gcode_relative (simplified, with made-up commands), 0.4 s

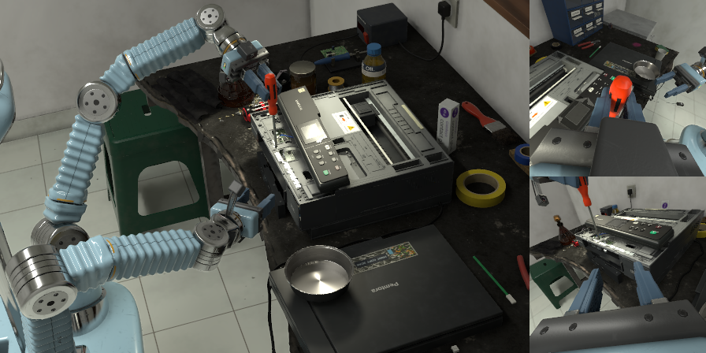R 511 4 164, 57 79 -24, 81 -59 0, 48. L 590 220 284, 41 -83 -39, -90 -44 -1, 24. Camera 339 -1365 1298, 11 78 -62, 98 -19 -7

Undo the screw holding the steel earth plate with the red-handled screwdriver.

T1 G91 G1 X-0.3 Y-0.3 Z0.2
T2 G91 G1 X-0.4 Y0.1 Z-4.7 A-0.3 B-0.1 C-3.6 S0.3
